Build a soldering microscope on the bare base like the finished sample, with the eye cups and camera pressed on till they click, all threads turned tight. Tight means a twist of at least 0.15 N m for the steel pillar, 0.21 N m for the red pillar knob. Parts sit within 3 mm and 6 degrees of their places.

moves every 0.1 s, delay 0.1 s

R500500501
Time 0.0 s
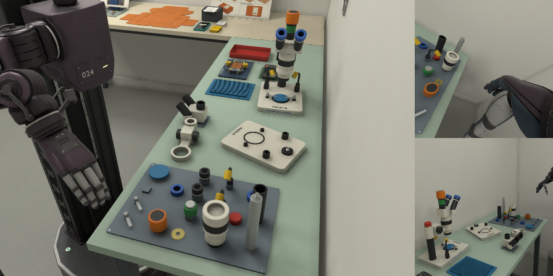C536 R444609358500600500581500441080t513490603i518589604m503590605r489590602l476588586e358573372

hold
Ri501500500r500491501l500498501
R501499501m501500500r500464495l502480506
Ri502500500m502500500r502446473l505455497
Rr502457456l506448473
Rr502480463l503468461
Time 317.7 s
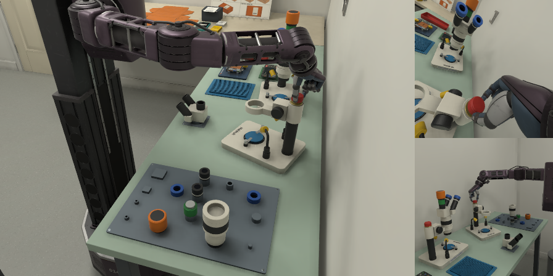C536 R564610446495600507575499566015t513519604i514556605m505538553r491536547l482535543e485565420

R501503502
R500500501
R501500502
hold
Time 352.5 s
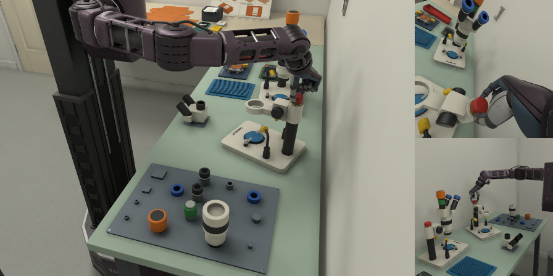C536 R563611447496600500575503566016t511520604i515558605m506538558r492535552l481534547e483565418

Rt503498500i498502500
Rt501496500i498504500
Rt498497500i501503500
Rt492499500i508501500
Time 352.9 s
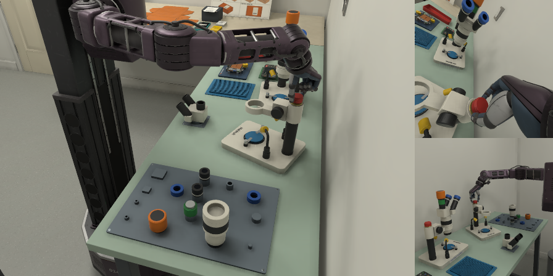C536 R563611447496600500575503566020t514517605i512562605m506538558r492535552l481534547e483564418

Rt486503500i514497500
Rt484506500i515493500
Rt490508500i509492500
Rt499509499i502491499
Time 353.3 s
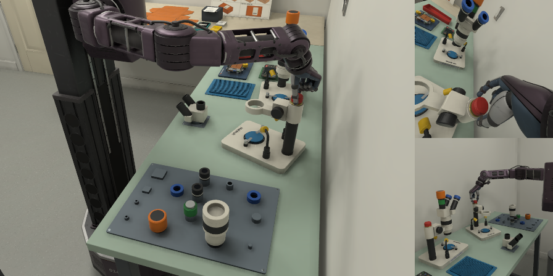C536 R563611447496600500575503566016t499519605i527558606m506538558r492535552l481534547e483564418

Rt506511499i495489498
Rt508511499i493489498
Rt509507500i494492498
Rt509506500
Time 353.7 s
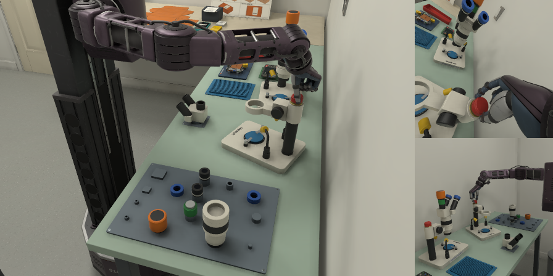C536 R563611447496600500575503566007t499525604i526553606m506538558r492535552l481534547e483564418

Rt510506499i494493497
Rt510507498i493493497
Rt511507498i492493497
Rt512508498i493492497
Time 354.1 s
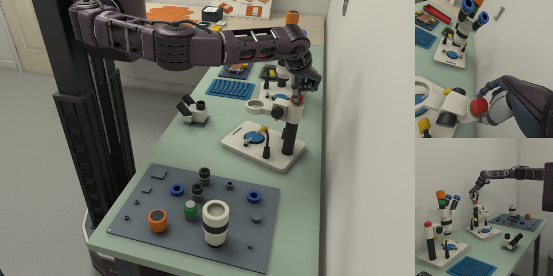C536 R563611447496600500575503566012t503522605i522556606m506538558r492535552l481534547e483564418

Rt511509497i494491497
Rt510510497i495490497
hold
Rt503499500i497501500
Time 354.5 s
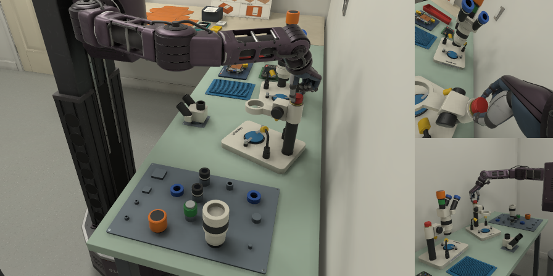C536 R563611447496600500575503566016t513520604i514558605m506538558r492535552l481534547e483565418

Rt502496500i499504500
Rt500496500i500504500
Rt494497500i505502500
Rt488501500i512499500
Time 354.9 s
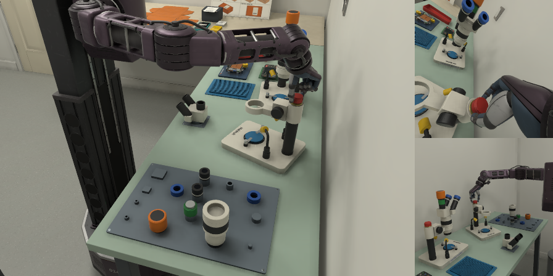C536 R563611447496600500575503566021t514516605i512562605m506538558r492535552l481534547e483564418

Rt484505500i516495500
Rt487508500i512493500
Rt495509500i505492500
Rt503511499i497490498
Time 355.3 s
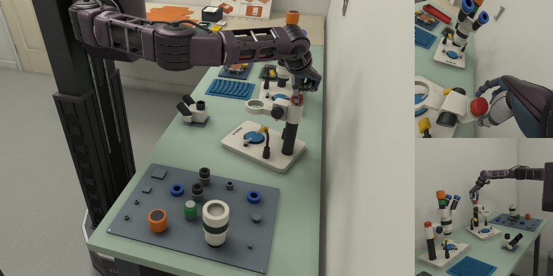C536 R563611447496600500575503566014t497521605i529557606m506538558r492535552l481534547e483564418

Rt508512499i493489498
Rt509507500
Rt509506500
Rt510506499i494493497
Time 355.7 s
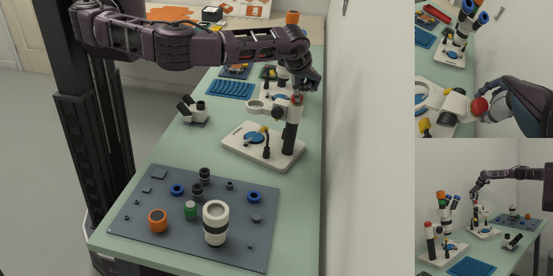C536 R563611447496600500575503566008t499525605i526553606m506538558r492535552l481534547e483564418

Rt510507499i493493497
Rt511507498i493493497
Rt511508498i493492497
Rt511509497i493491497
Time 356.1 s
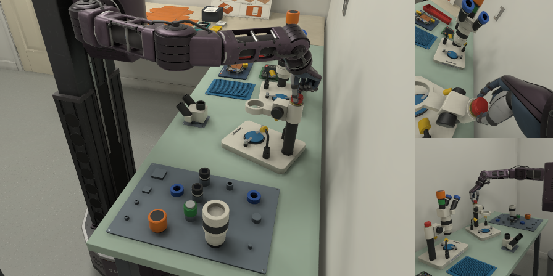C536 R563611447496600500575503566013t505521605i521557606m506538558r492535552l481534547e483564418

Rt510510497i494490497
Rt509511497
Rt504500500i497500500
Rt502497500i498503500
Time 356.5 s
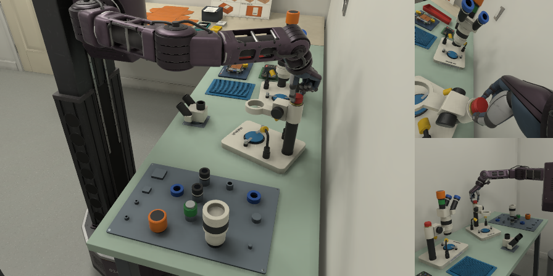C536 R563611447496600500575503566016t513520605i513558605m506538558r492535552l481534547e483565418

Rt501496500i499504500
Rt497497500i503503500
Rt490499500i509500500
Rt485504500i515496500
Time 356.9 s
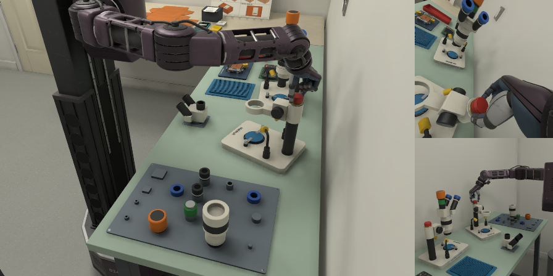C536 R563611447496600500575503566022t513516605i514562606m506538558r492535552l481534547e483564418

Rt485507500i514494500
Rt492508500i508493500
Rt501510499i500491499
Rt507512499i494489498
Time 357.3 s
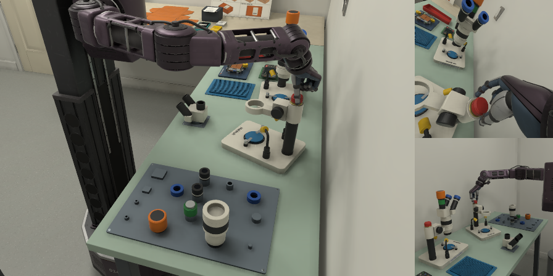C536 R563611447496600500575503566012t497522605i529556606m506538558r492535552l481534547e483564418

Rt508511498i494489497
Rt509507500i495492498
Rt509506499i494492497
Rt510506499i493493497
Rt511506498i493493497
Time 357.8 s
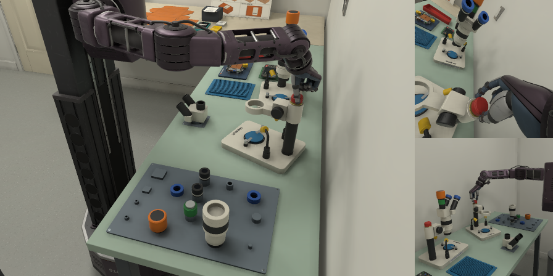C536 R563611447496600500575503566008t500525605i526554606m506538558r492535552l481534547e483564418

Rt512507498i493492497
Rt512509498i493492498
R499499501t511510498i493491498
Rt510511497i495490497
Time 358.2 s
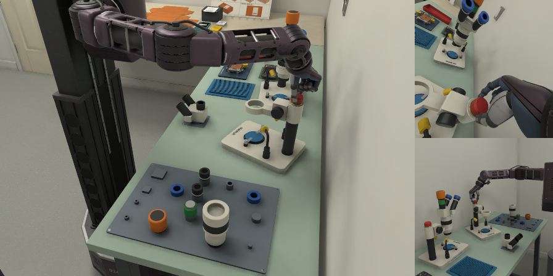C536 R563611447496600500575503566015t507520605i519558606m506538558r492535552l481534547e483565418

Ri497489497
Rt503498500i497501500
Rt501495500i498504500
Rt499496500i501504500
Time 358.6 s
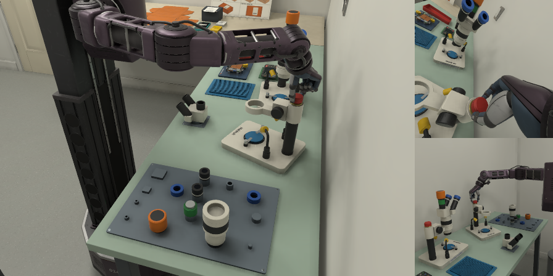C536 R563611447496600500575503566017t514519605i512559606m506538558r492535552l481534547e483565418

Rt493498500i507502500
Rt487502500i513498500
Rt484506500i515494500
Rt489508499i511492499
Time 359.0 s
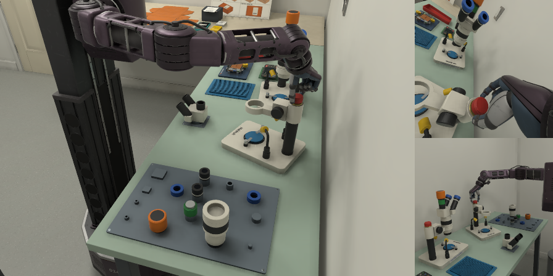C536 R563611447496600500575503566022t508516605i519562606m506538558r492535552l481534547e483565418

Rt497509499i503491499
Rt504511499i496490498
Rt508511499i494489498
Rt508507500i494492498
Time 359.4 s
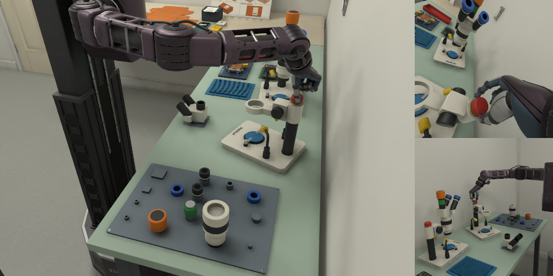C536 R563611447496600500575503566008t499525604i528553605m506538558r492535552l481534547e483565418

Rt509506500
Ri494493497
Rt510506499i493493498
R499500501t511507498i492493497
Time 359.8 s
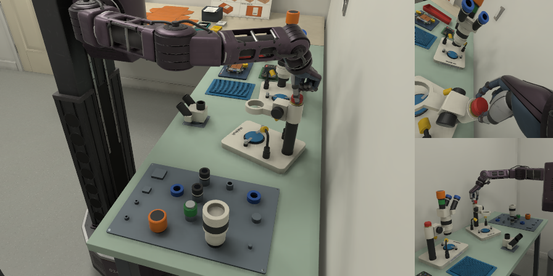C536 R563611447496600500575503566010t501524605i525554605m506538558r492535552l481534547e483564418

Rt512508497i492492497
Rt511509497i493491497
Rt511510497i495490497
Ri497489498
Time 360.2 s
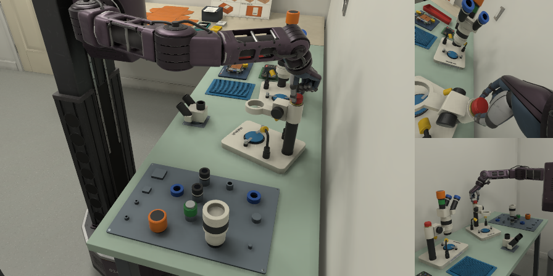C536 R563611447496600500575503566015t509520604i515558606m506538558r492535552l481534547e483565418

Rt504500500i498501500
Rt502496500i499503500
Ri499504500
Rt496497500i504502500
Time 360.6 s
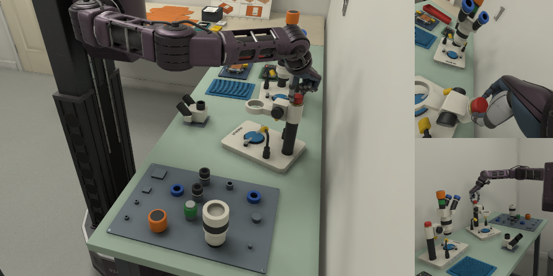C536 R563611447496600500575503566019t515518604i512561606m506538558r492535552l481534547e483565418

Rt489500500i511499500
Rt484504500i515495500
Rt485507500i513493500
Rt493508500i506492499
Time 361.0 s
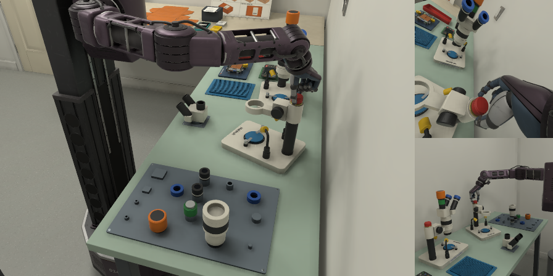C536 R563611447496600500575503566018t502518605i525560606m506538558r492535552l481534547e483565418

Rt502510500i499491499
Rt508512499i494489498
Rt509508500i494491498
hold
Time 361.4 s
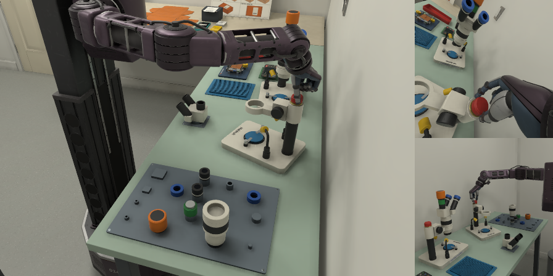C536 R563611447496600500575503566007t499526605i527553606m506538558r492535552l481534547e483565418

Rt509506499i494493497
Rt510506498i493493497
Rt511506498i492493497
Rt511507498i492492497
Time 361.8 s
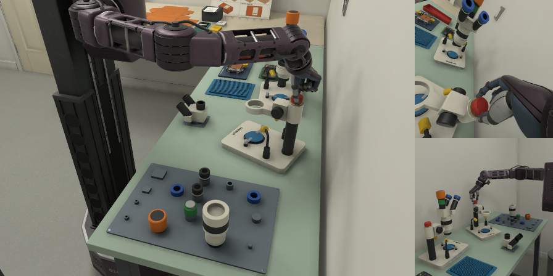C536 R563611447496600500575503566011t503523605i523555606m506538558r492535552l481534547e483565418

Rt511509498i493492498
Rt510510497i494491497
Rt509511497
Rt504500500i497500500
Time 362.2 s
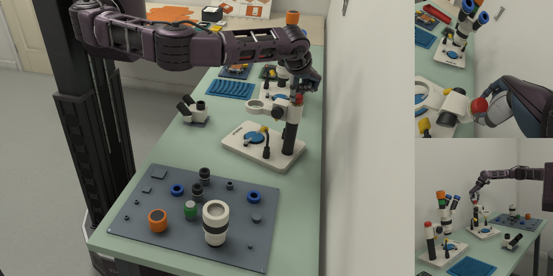C536 R563611447496600500575503566015t512520605i514559606m506538558r492535552l481534547e483565418

Rt502497500i498502500
Rt501495500i499504500
Rt499496500i502503500
Rt492499500i508501500
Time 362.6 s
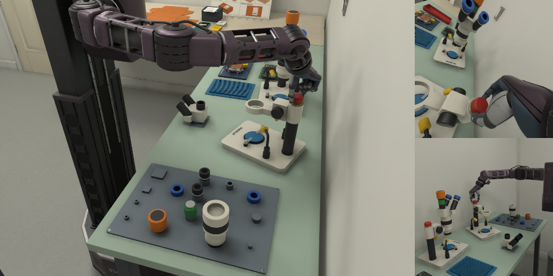C536 R562611447496600500575503566021t514516605i512562606m506538558r492535552l481534547e483565418

Rt486503500i514497500
Rt484507500i515494500
Rt489508500i509492500
Rt498510499i501491499
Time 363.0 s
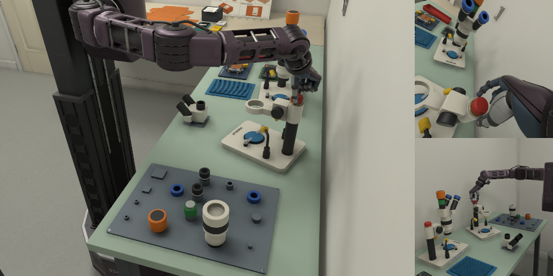C536 R563611447496600500575503566017t499519605i527559606m506538558r492535552l481534547e483565418

Rt506512499i495489498
Rt509511498i494489497
Rt509506500i494492498
Rt509506500
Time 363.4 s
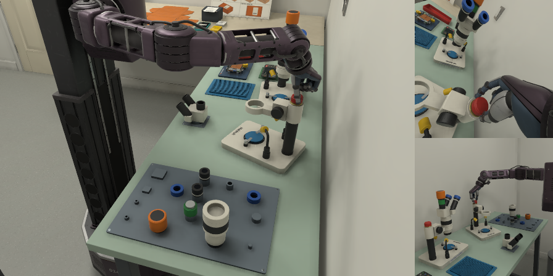C536 R563611447496600500575503566006t499526604i527553605m506538558r492535552l481534547e483565418

Rt510505499i493493497
Rt511506498i493493497
Rt512507498i493492497
Rt512508498i493492497
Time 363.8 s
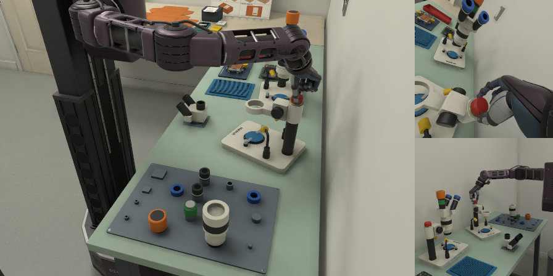C536 R563611447496600500575503566012t503522604i522556606m506538558r492535552l481534547e483565418

Rt511509498i494491498
Rt510510497i495490497
hold
Rt503498500i497501500
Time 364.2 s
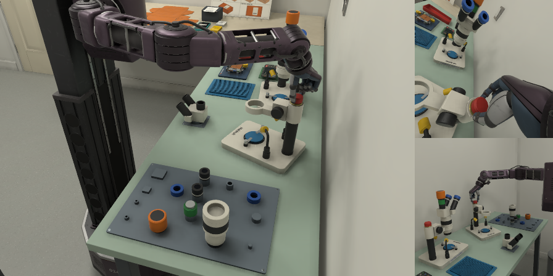C536 R563611447496600500575503566015t512520605i514559606m506538558r492535552l481534547e483565418

Rt502496500i498504500
Rt500496500i499504500
Rt495497500i505502500
Rt488501500i512499500
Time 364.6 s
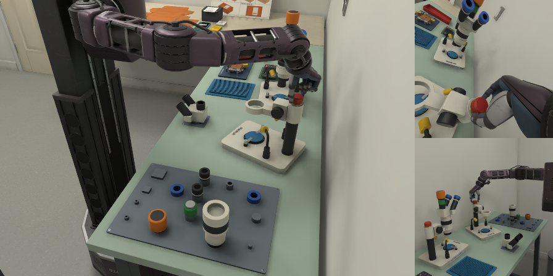C536 R562611447496600500575503566021t514516605i512562606m506538558r492535552l481534547e483565418

R500500502t484505500i516495500
Rt487508500i512493500
Rt495509499i505492499
Rt503511499i497490498
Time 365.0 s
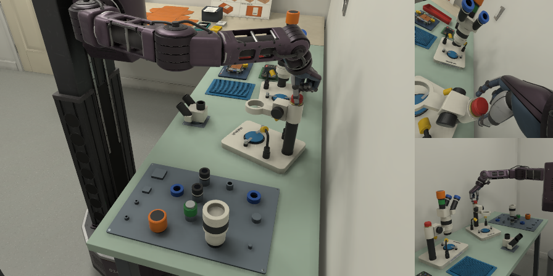C536 R563611447496600500575503566014t497521605i529557606m506538558r492535552l481534547e483565418

Rt508511499i494488498
Rt509507500i494491498
Rt509507500i494492498
Rt510506499i494493497
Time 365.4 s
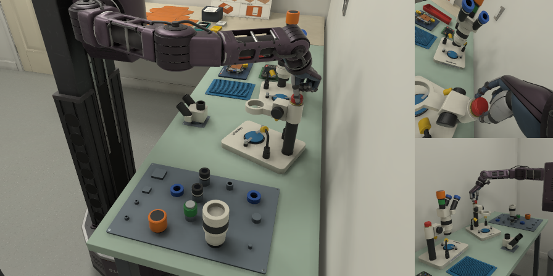C536 R563611447496600500575503566008t499525605i527553606m506538558r492535552l481534547e483565418

Rt510507499i493493497
Rt512507498i493493497
Rt512508498i492492497
Rt512509497i493491497
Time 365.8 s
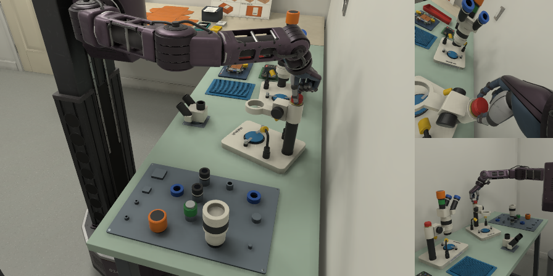C536 R563611447496600500575503566013t504521605i521557606m506538558r492535552l481534547e483565418

Rt511510497i494490497
Rt509512497
Rt504501500i497500500
Rt502498500i498503500
